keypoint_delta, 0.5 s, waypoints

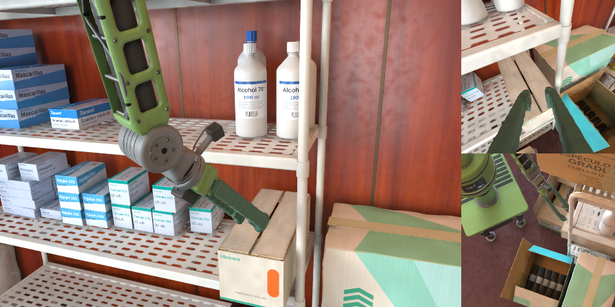R 25 373 715, 48 69 54, 74 0 -67, 34. Camera 1361, -1 30 95, 100 4 0

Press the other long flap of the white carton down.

R463438402455495545548495462
